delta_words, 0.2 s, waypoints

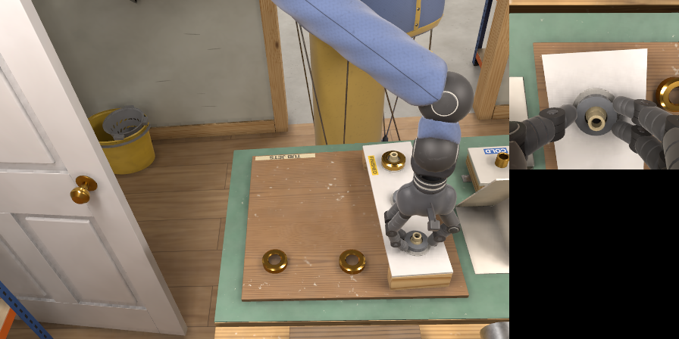R 239 902 637, -1 100 1, -99 -1 12, 40, tips 0 -31 177, 15 31 178, -15 32 178. Base. Camera 1880, -9 71 70, 99 13 0

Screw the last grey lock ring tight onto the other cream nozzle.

R left 2 cw 46 tipleft 1 close 14t500514496i500491498m500488497 B500500500
